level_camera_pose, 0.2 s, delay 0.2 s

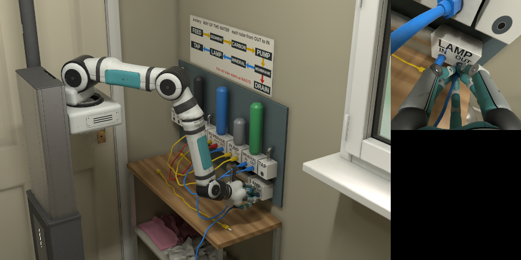R 214 1055 1880, 69 45 57, 31 52 -79, 15, tips 0 -15 147, 16 -5 147, 10 13 147, -10 13 147, -14 -5 147. Base. Camera 1956, 0 38 93, 100 1 0
R553764720569545557531552421015t500500500i500500500m500500500r500500500l500500500 B500500500

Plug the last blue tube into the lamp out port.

R555764721569545557531552421000t500519489i474508482m484479484r516479484l526508482
